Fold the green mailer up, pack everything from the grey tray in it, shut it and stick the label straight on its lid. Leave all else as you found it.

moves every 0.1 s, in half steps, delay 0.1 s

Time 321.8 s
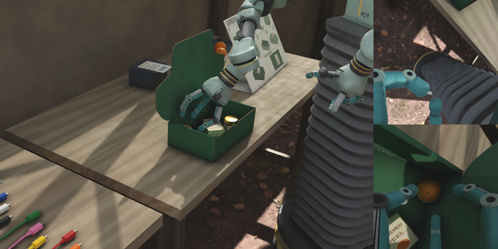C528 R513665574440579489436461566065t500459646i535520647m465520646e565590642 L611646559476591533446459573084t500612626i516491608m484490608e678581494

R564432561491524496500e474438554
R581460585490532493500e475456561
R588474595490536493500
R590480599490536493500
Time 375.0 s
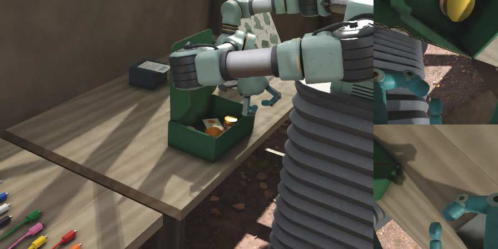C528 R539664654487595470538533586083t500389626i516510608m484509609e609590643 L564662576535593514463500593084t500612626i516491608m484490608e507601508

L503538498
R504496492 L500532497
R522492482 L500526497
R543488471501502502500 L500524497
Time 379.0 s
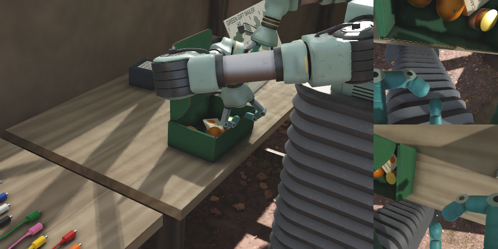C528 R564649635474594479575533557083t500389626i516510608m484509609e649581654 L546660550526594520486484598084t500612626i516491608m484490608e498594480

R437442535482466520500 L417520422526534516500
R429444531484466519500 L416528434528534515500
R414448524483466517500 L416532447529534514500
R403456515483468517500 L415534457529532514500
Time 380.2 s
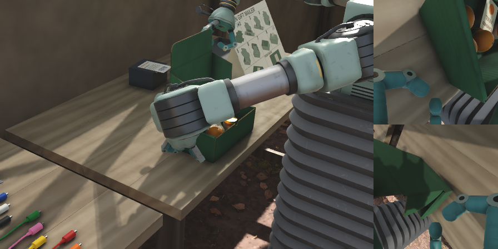C528 R526633629471579446538561569084t500388626i516510608m484509609e614581646 L510679542525584549536445575084t500612626i516491608m484490608e503600449

hold
hold
hold
hold
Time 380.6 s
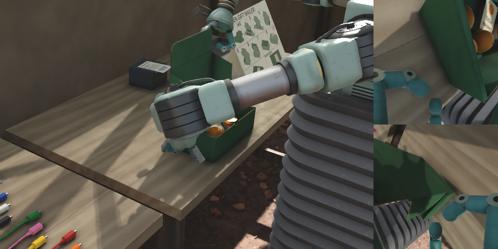C528 R525633627471579446537561570084t500388626i516510608m484509609e612582645 L510679542524584549537445575084t500612626i516491608m484490608e503600449

hold
R503498500 L503496500
hold
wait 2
L500512510
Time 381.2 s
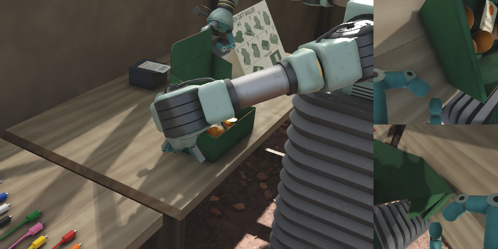C528 R525633627471579446537561570084t500388626i516510608m484509609e612582645 L510679542524584549536445575084t500612626i516491608m484490608e503600449

L497528520
L496536522
R505498497 L497536517
R524498485 L499530508
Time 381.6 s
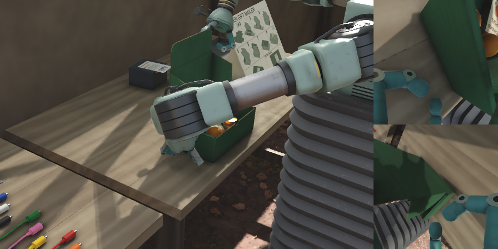C528 R525633627471579446537561570084t500388626i516510608m484509609e612582645 L509684545525584549536445575084t500612626i516491608m484490608e503603453

R543498471 L500526503
R560498460
R565500456
R565504456 L503502498
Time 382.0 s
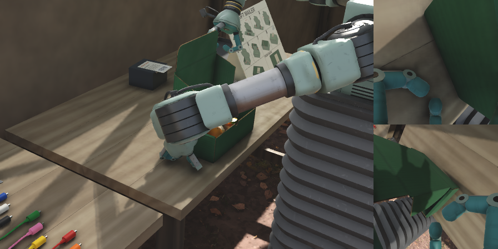C528 R532633623471579446537561570084t500388626i516510608m484509609e619582648 L509688546524583550537445575084t500612626i516491608m484490608e503606455

R562508456498502501500 Lt500498501
R562512456
R562516456 Lt500497502
R560522457500502500500t500500499 L503500498
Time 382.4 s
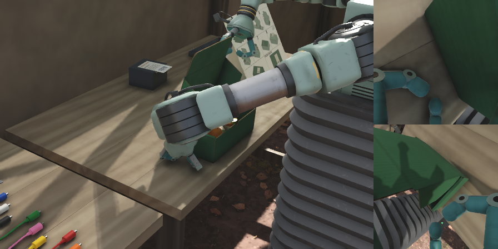C528 R543635615470579446538562569083t500388627i516510608m484509609e630584651 L509688546524583550536445575083t500611626i516491608m484490608e504606455

R559528458 L503500498498500501500t500500501
R557534459500502500500e542512504
R557538462500502500500 Lt500501501e497496510
R552546466500506500500
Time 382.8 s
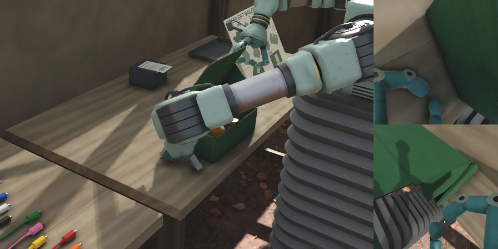C528 R553640609469579446539562568083t500389626i516510608m484509609e639586653 L509688546524583550537445575084t500612626i516491608m484490608e504606455

R545554470500510500500t500499499
R537566476502512499500 Lt500497502
R524572483503514500500t500499499 Lt500496502
R511574492502514499500 Lt500497501
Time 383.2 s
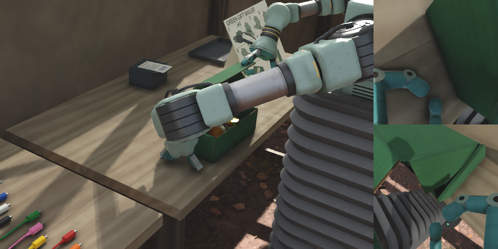C528 R560650604465578448543563565084t500388625i516510608m484509609e647590653 L509688546524583550537445575084t500612626i516491608m484490608e503605455

R498570501502514499500 Lt500497501
R487542509 Lt500497501
R476510515503506500500t500501500 Lt500498501
R470484519t500501501 Lt500501500
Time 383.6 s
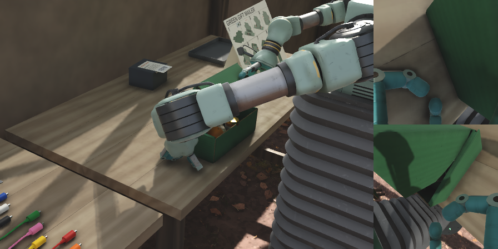C528 R559659604462577450548563561084t500387625i516510608m484509609e648595652 L509688546524583549537445575082t500609627i516491608m484490608e503605455

R468476520502502499500t500502502 L500498497t500502500
R477482516t500502502 L503484490t500502500
Rt500504503 L502468479t500502500
L493460449498502501500
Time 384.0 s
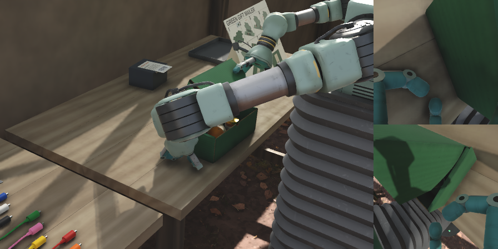C528 R555656607461577450547564561084t500387625i516510608m484509609e645595652 L509687546524584549537445575084t500611627i516491608m484490608e503605455

Rt500505504 L479460419498504501500
Rt500505504 L467460398497506502500t500499500
R497500500 L458454400495508503500
R497500502502500499500t500505504 L447436430489512508500
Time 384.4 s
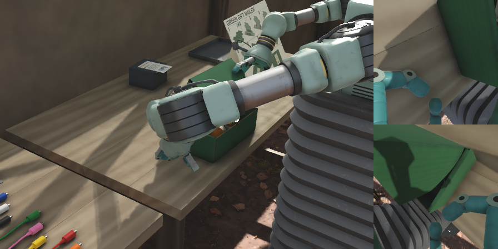C528 R555656607461577450547564561084t500388626i516510608m484509609e645594652 L505680532524585548539447575084t500612627i516491608m484490608e504599444

R497500502t500505505 L436414462483516510500
L430400491478520513500
Rt500503504 L429394504474520516500
Rt500503503 L432392519474522519500
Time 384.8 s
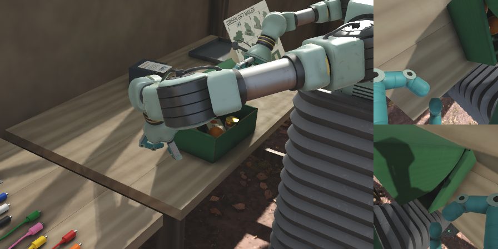C528 R554656607460577450547564561083t500389627i516510608m484509609e645595652 L494666525523590537549457576084t500611627i516490608m484490608e504589440

L437394533472522520500e470422585
Rt500502501 L447402557473524521500e471422611
Rt500500499 L455410579473526524500
L468422596476526525500
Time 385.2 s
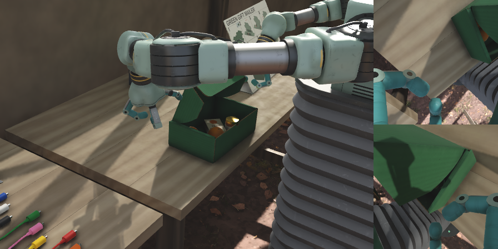C528 R554656607460577450547564561084t500388626i516510608m484509609e645594652 L483649531515597519564475573084t500611627i516490608m484490608e499576453

L478430607477524526500
Rt500501501 L486436611479524525500
R500500500 L490440613479524525500
L500454613482524523500
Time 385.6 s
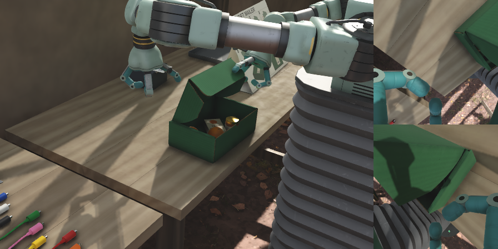C528 R554656607460577450547564561084t500388626i516510608m484509609e645594652 L478637549503600504576496564084t500611627i516490608m484490608e497565477

Rt500502502 L512470610485522520500
Rt500503502 L527494596489518515500
L536512582491516511500
Rt500504503 L543526570496512508500
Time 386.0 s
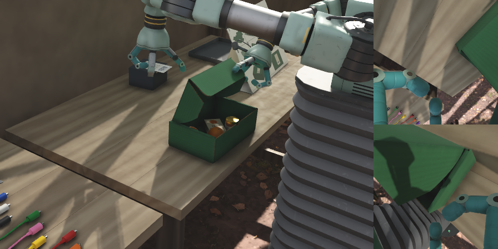C528 R554656607461577450547564561084t500388626i516510608m484509609e645594652 L479633568491599494584510554084t500611627i516490608m484490608e502559501

L545532566497512507500
Rt500504503 L547534562499510506500
L547534562498510504500
Rt500503504 L549534561498510504500
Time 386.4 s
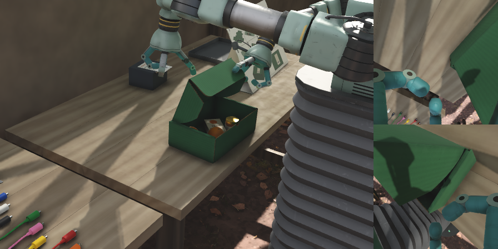C528 R554656607461577450547564561083t500389626i516510608m484509609e645594652 L487638580487599493587515547084t500611627i516491608m484490608e507563515

L546534558498510504500
L532522538
Rt500505504 L517510517
Rt500503503
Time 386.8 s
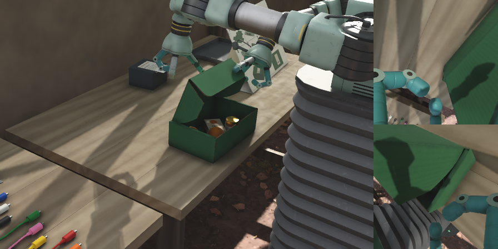C528 R555656608460577450547564561084t500387626i516510608m484509609e645594652 L494644589485598492589517543084t500611627i516491608m484490608e513567526

Rt500502502
Rt500501501
Rt500500499 L500498497
Rt500499499
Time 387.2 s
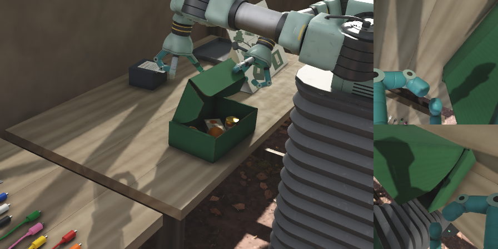C528 R554656607461577450547564561084t500387626i516510608m484509609e645594652 L494644590485599492589517543084t500611627i516491608m484490608e514567526

Rt500501500
R499502498 L504498495
R504508495502502499500 L515502490500502500500
R510516490500504500500t500502501 L524504483
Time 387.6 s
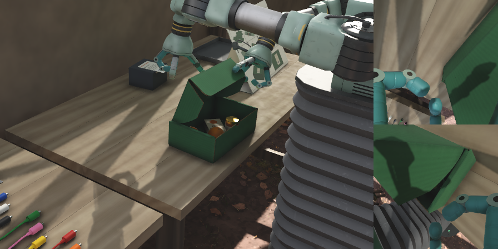C528 R554656607460577450547564561084t500387625i516510608m484509609e645594652 L494644590485599492589517543084t500611627i516491608m484490608e514567526

R513520488 L534506478500504500500
R515524487499506498500t500502501 L537506476
R521532485499510498500t500502501 L536510472500494500500
R526540481500516497500t500502502 L534512466500484500500
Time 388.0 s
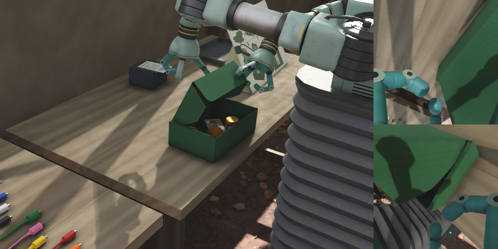C528 R557659605459576450548565559083t500389626i516510608m484509609e647596651 L500645586484598492589517541084t500611627i516491608m484490608e512566523

R531544478502518499500t500501502 L535512463500478500500
R530546476502520499500 L534512461500478500500
R528546477500518497500 L535514463500478500500t500501499
R525546480500520497500t500504504 L535516463500478500500t500501499
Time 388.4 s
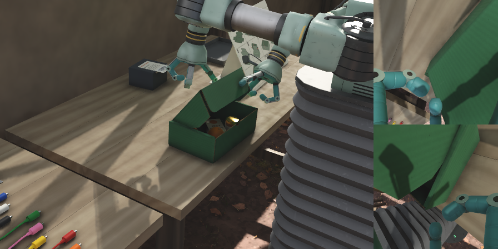C528 R562667601454576454553565554085t500387625i516510608m484509609e652599650 L506648581485598491584518552083t500611627i516491608m484490608e510566520

R522546482500520497500t500505504 L535518463500478500500t500500499
R519544482500518497500 L533518467500480500500
R515536487500516497500 L526516471500482500500
R510530490500512497500 L523514477500486500500
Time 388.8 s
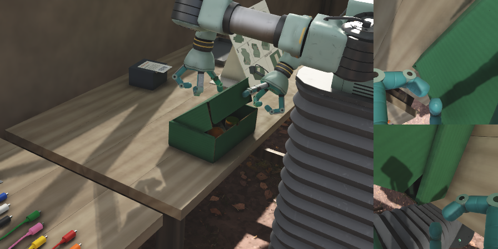C528 R566674598450576458558565549084t500388626i516510608m484509609e656604649 L511651575486598489576517563083t500611626i516491608m484490608e508568516

R505526494500510497500t500503502 L519514482499488498500t500502499
R504524495500508497500 L516512484499490498500t500503498
L512508489t500504498
Rt500501501 Lt500503498
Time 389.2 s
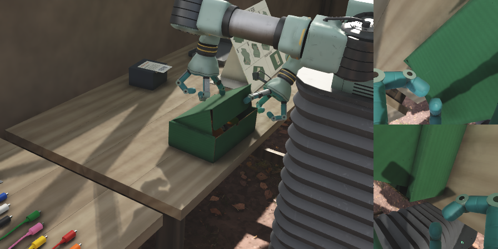C528 R568679596448576461560565547083t500389626i516510608m484509609e658608647 L515654572488599488570517569084t500612626i516491608m484490608e507570515

hold
R497500502 L500498497t500498501
Rt500501501 Lt500496503
R497500502500504497500 Lt500495503
R498506501 L502504496t500494503
R500512500 L502510496500498503500t500494504
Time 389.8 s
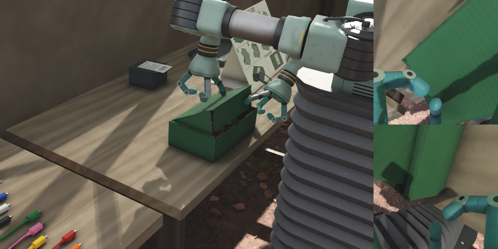C528 R568679596448576461560565546083t500389626i516510608m484509609e658608647 L515654572489599488570516569084t500612626i516491608m484490608e507570515

R502516499500504497500 L505514494
R503516498t500500501 L504516492498500501500t500498502
R504518499499502498500 L506518491t500501501
R503520500499500498500t500499499e490504503 L506518491
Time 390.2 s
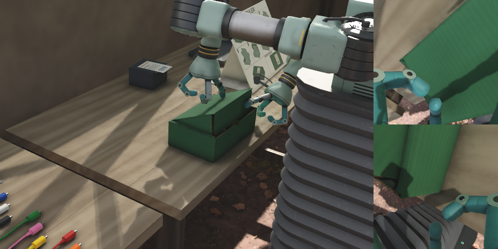C528 R569682596448576462561565546083t500389627i516510608m484509609e658610646 L516656572488599489569516570082t500609627i516491608m484490608e506571515

R500522500t500498497 L507518493t500502500
R498520501t500498498 L508514494t500502499
Rt500499499
R497504502 Lt500500499
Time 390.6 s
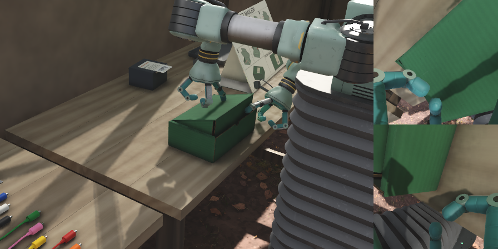C528 R570686595449576461560565547083t500389627i516510608m484509609e657611646 L516658571489599489569516570084t500612627i516491608m484490608e506574514

Lt500499499
L503502498t500498500
Lt500497501
R498494501
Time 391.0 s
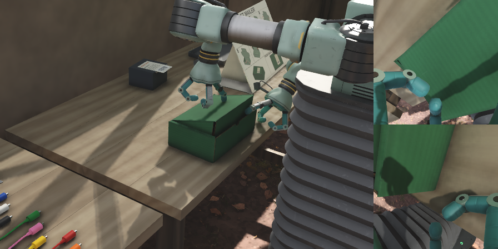C528 R570687595449576461560565547083t500389627i516510608m484509609e657612646 L517659571489599489569516570084t500611626i516491608m484490608e506574514

R508484497 L503504493500500503500t500499500
R520472493500502497500 L504508492498498504500t500502499
R542460490502500496500 L506518491t500504498
R556452497 L506526491497500502500
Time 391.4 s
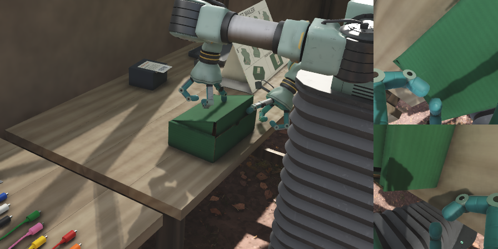C528 R571685595449577461561564547083t500390627i516510608m484509609e659611646 L517659571489599489569515571083t500610627i516491608m484490608e506574514

R557442518500504503500t500499499 L507530493t500504498
R546434541494508509500 L507530495t500503498
R535428556492510513500 L505526497t500501500
R529426561490510514500 L503522498t500497502
